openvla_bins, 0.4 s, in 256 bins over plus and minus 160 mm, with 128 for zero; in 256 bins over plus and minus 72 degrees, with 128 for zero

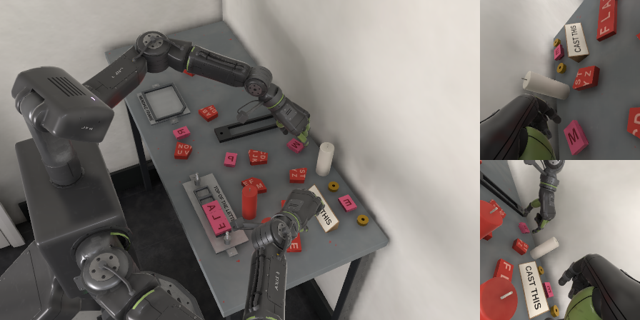R 164 132 1206, 44 37 82, 26 -92 27, 34, tips 15 13 125, 15 80 126, 6 44 74, -10 40 66, -22 39 59. L 162 -65 1456, 23 41 88, -74 -52 44, 39, tips 15 -10 124, 15 -84 125, 6 -43 74, -10 -41 66, -21 -39 59. Base. Camera 1116, 0 -65 -76

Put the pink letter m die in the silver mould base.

128 128 128 128 128 128 89 128 128 128 128 128 128 128 128 128 128 128 128 128 128 128 130 137 133 128 128 128 104 128 128 128 128 128 128 128 128 128 128 128 128 128 128 128 128 128 128
